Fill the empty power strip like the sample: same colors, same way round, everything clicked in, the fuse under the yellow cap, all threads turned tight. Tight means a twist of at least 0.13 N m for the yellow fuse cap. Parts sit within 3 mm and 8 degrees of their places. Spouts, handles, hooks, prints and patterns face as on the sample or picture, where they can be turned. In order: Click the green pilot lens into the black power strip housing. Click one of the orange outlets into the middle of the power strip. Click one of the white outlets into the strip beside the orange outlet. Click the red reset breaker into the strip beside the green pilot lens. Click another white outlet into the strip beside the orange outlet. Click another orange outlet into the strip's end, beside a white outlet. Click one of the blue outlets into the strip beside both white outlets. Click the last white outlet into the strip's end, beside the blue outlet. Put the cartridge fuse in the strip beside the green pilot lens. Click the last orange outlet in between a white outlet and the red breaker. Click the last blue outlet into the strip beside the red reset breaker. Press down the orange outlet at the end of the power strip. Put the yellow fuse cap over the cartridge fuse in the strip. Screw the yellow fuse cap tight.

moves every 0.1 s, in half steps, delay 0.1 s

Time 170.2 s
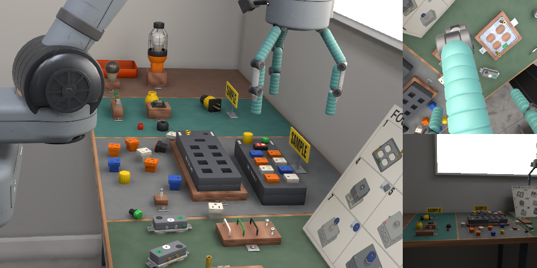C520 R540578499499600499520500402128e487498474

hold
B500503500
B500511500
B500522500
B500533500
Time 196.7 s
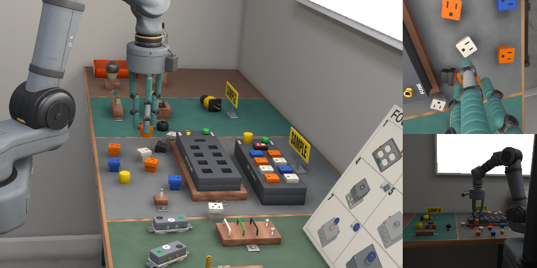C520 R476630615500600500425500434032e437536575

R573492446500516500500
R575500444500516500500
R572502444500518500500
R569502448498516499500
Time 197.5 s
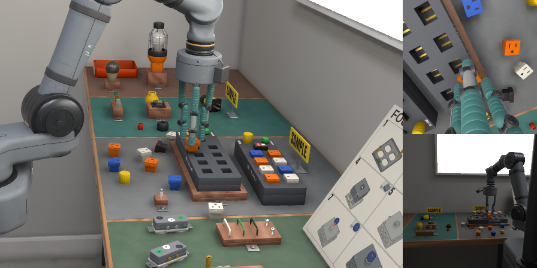C520 R504629594498600501412499453033e454539567

R512502491
R504500498500502500500
R501500498
R500500500500500500500
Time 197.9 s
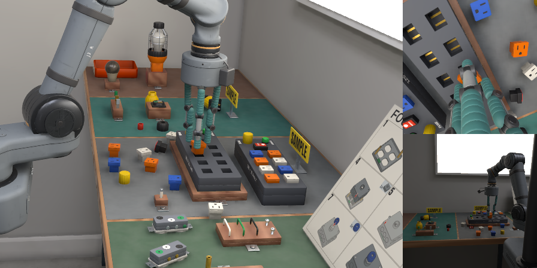C520 R506630592499600501411499455033e456539566

hold
hold
R500496500505504497500
R500490497513510493500
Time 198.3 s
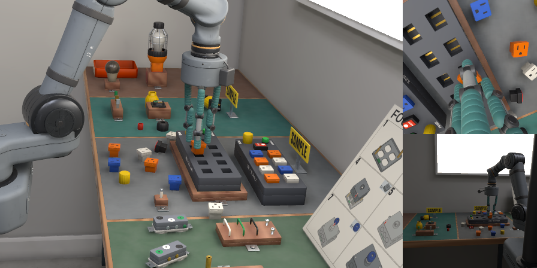C520 R506630592499600501411500455033e456539566

R498488496522518492500
R500492497527522491500
R502496497529522489500
R502498497527520491500
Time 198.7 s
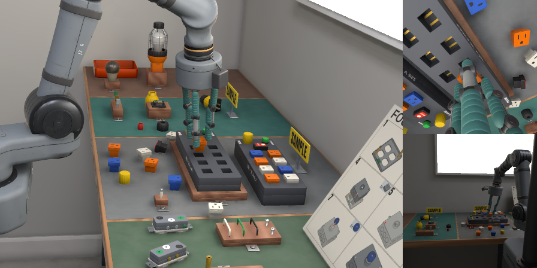C520 R507628592507598518406513469033e449536560

R500500497521516493500
R501500498512510497500
R500500500
hold
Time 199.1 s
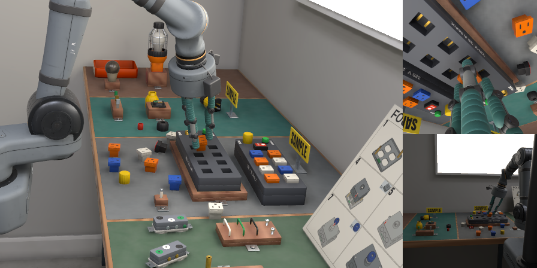C520 R507628591514595529404520481033e444535554

hold
R499504502501500498500
R499510502
R497510500
R500508500
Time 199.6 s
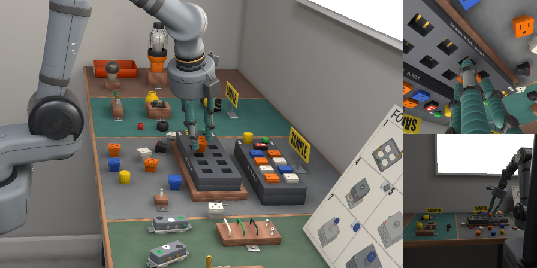C520 R506629591514594530404521481033e443535554

R500508500
R500510500
R500514500
R500516500
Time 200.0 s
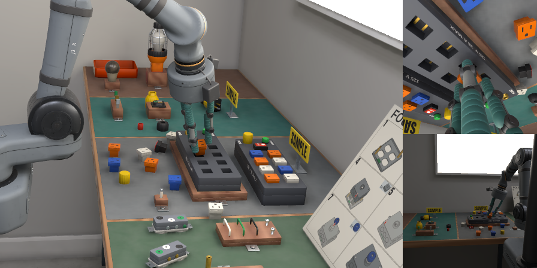C520 R506631591514594530404521481033e444535554

R500518500
hold
hold
R504504501496500502500
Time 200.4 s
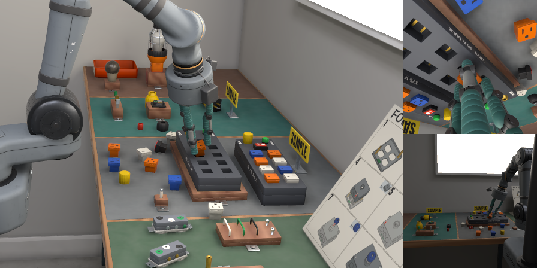C520 R506631591515594531404521481033e444535554

R504494501493500505500
R503488502487500507500
R500486503480498512500
R500490503473498515500
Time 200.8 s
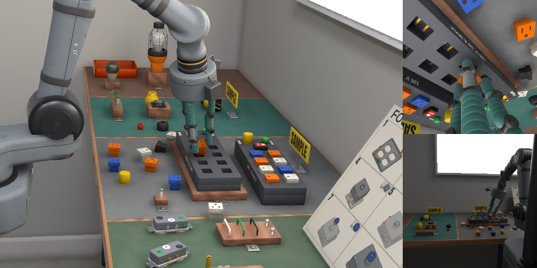C520 R507630591511596526404517480033e446535556

R503496502472500516500
R503500500474500513500
R502502501479498511500
R500502500487500507500
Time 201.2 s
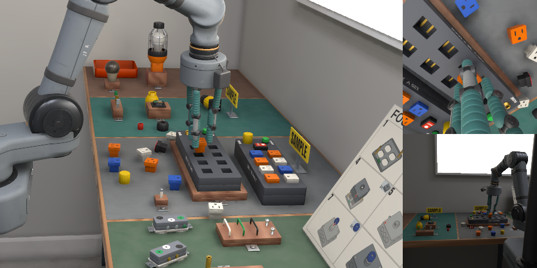C520 R507629592500600506403502477033e454538564

hold
hold
hold
hold
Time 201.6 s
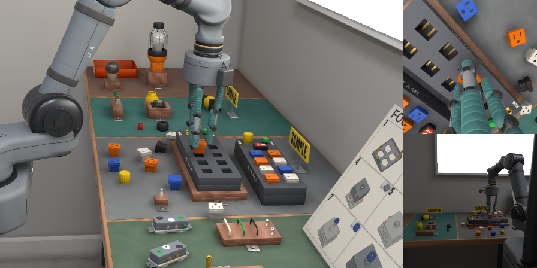C520 R507629592497600500403497477033e457540567

hold
R502504501
R502508501502500501500
R500512500
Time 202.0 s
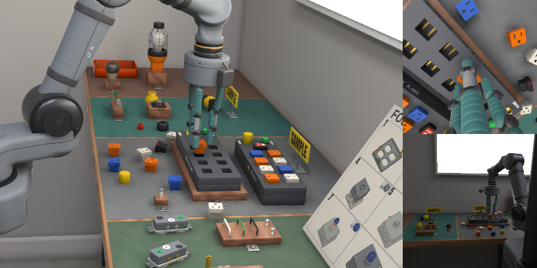C520 R507630592497600501403497477033e457540567

R501512498
R500514500
R500516500
R500518500
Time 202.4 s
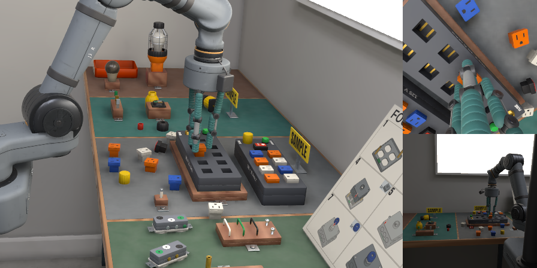C520 R507632592497600501403497477033e458540567

R500516500
hold
hold
R502504501
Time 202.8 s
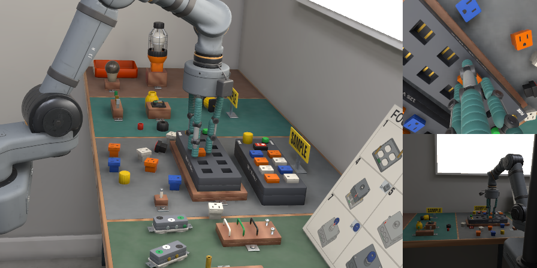C520 R507635592497600501403497477033e459541567

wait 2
R500514500
R500524500
R502532501
R500540503
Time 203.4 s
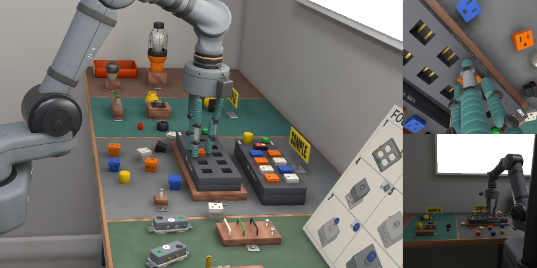C520 R507635592497600501403497477033e459541568

R500542503
R502538501
R502520501
R500502503
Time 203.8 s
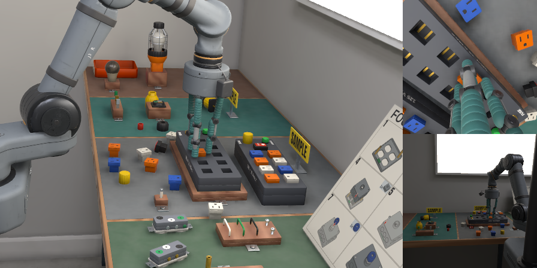C520 R507635592497600501403497477033e460541568

R500498503
hold
R500498500
hold
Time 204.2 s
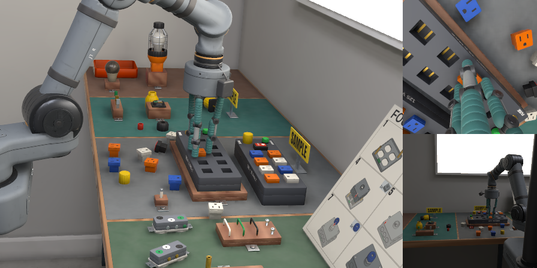C520 R507635592496600501403497477033e459541567

hold
R500498500500500500510
R500498500500500500507
hold
hold
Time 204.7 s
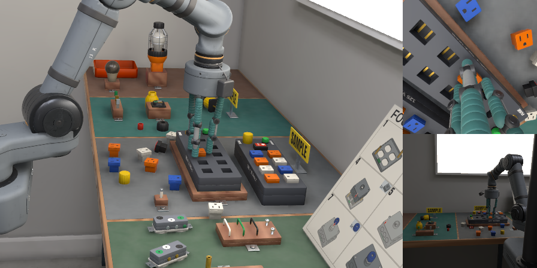C520 R507635592496600501403497477037e459541567

R500500500
hold
hold
R497490500
R493480502500502500500
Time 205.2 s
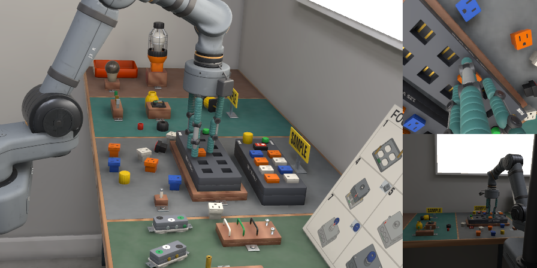C520 R507634592496600501403497477040e459541567

R479472511500508500500
R461470520498514499510
R440482531498522499500
R423500536498530499500
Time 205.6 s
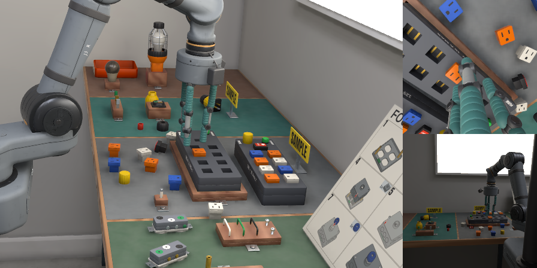C520 R501628595497600501401498485041e453539567

R417518541497534498500
R417530541497534498500
R425540537498530499500
R437544532500524500500
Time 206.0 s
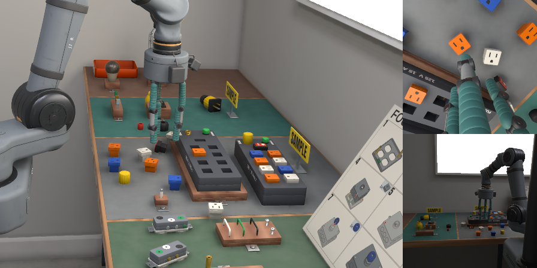C520 R483633604500600500400500509050e440536571

R458534521500514500500
R479520511500508500500
R492510504
hold
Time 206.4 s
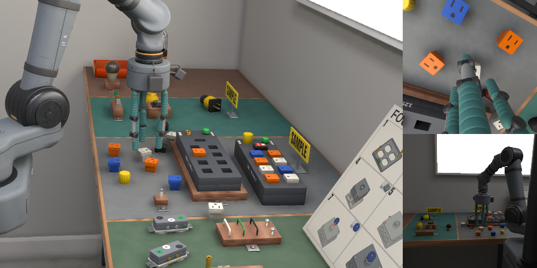C520 R475639607500600500402500520050e435536575

hold
hold
R500506500499498502500
R502514501500496503500
R502518501
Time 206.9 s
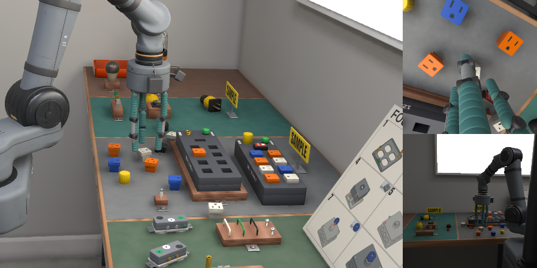C520 R475640608499600499402499518050e435536575

R500514500
R500510500
R500508500
hold
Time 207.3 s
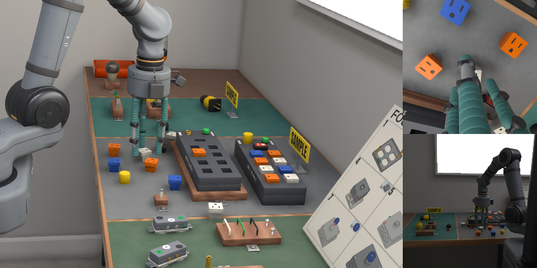C520 R475643608499600500402499518050e437537577

hold
R500500500500500500471
hold
hold
hold
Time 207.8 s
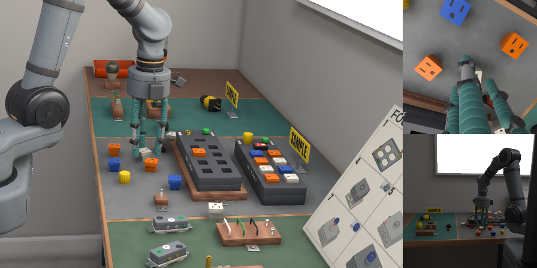C520 R475644608499600500402499518044e437537577

hold
hold
hold
hold
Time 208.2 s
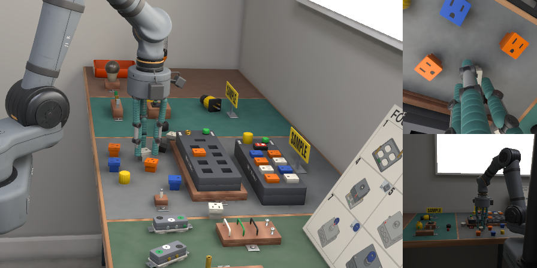C520 R475644608499600500402499518033e437537577

hold
hold
R501488498500494500500
R503472500500484500500
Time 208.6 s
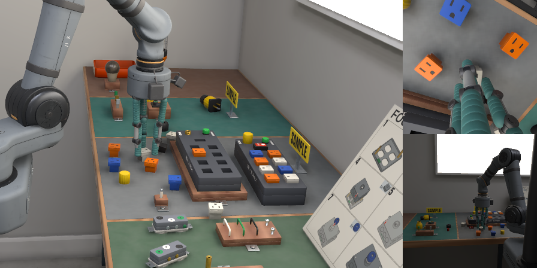C520 R475644608499600500402499518033e437537577

R504450498500472500500
R507436498500466500500
R510436497499462502500
R510446497499460502500
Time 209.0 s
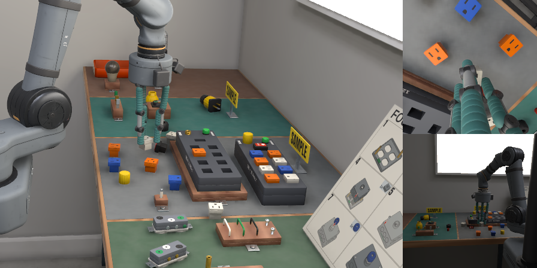C520 R476634607499600500400499499033e435536573

R512466497500460500500
R515484494500462500500
R518496494500462500500
R519500495500462500500
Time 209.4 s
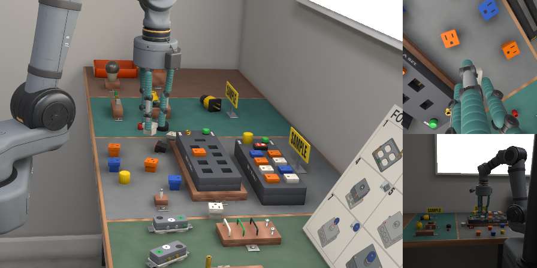C520 R479626606499600499405499470033e436535570

R523500493500462500500
R523500493502462501500
R526502493502462501500
R530502491500462500500
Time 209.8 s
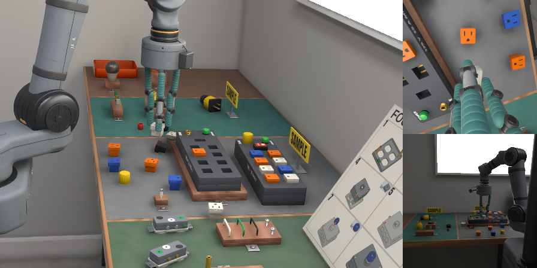C520 R484626605499600499417498444033e440536569

R530500491500460500500
R530500491501460498500
R529500489501462498500
R527500491500462500500
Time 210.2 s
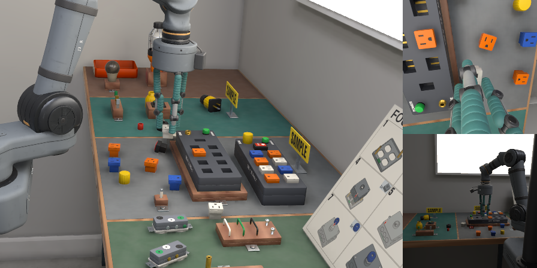C520 R490626603499600499437498422032e446537568

R529500492500462500500
R530500491500462500500
R530500491500462500500
R530500491500462500500
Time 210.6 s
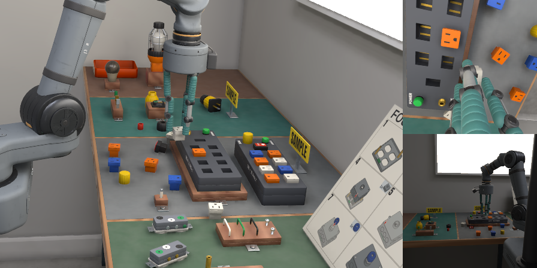C520 R496626601499600499463498407032e451538568

R530500491501462498500
R529500492503460500500
R527500491500460500500
R530500491500462500500
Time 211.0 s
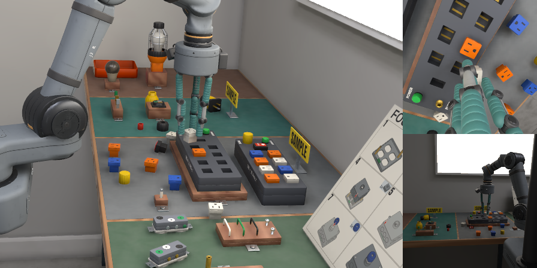C520 R503626599499600499491499400032e456539567

R529500492500462500500
R529500489500462500500
R525500491500462500500
R523500493500462500500
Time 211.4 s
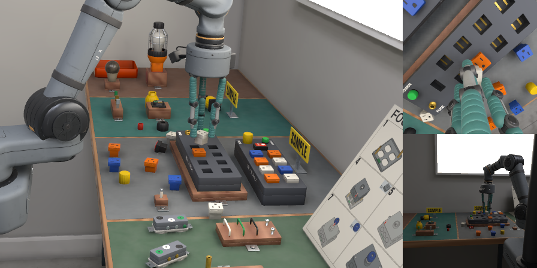C520 R509626597499600499521499402032e461541566

R522500495501460498500
R521502493500460500500
R518500494500462500500
R515502494500462500500
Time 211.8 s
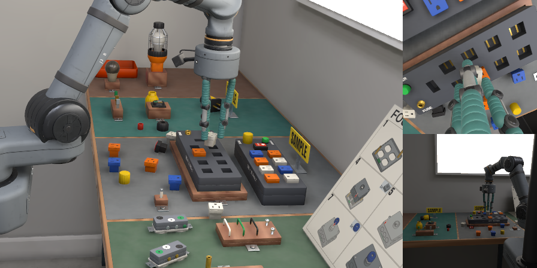C520 R514626596499600499549499413032e465543565

R512506497500462500500
R510510497500462500500
R510512497502462501500
R507512498502466501500
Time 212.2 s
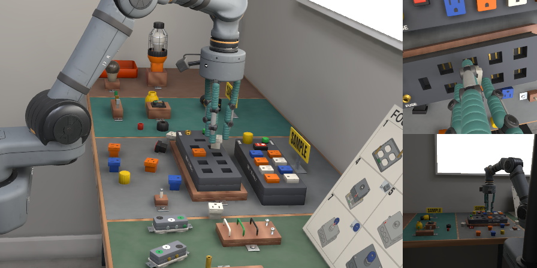C520 R517627595499600498572500430032e468544565

R504510498500476500500
R500506500500486500500
hold
R500500500500498500500
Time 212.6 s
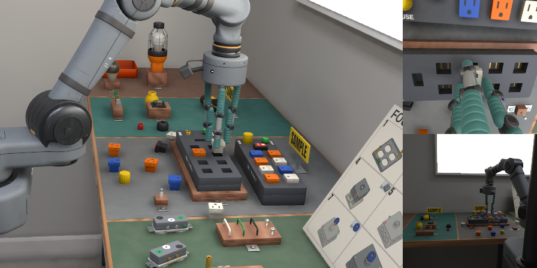C520 R518629594498600499584501445032e469545564

hold
hold
R500504500501500498500
R500510500502502497500
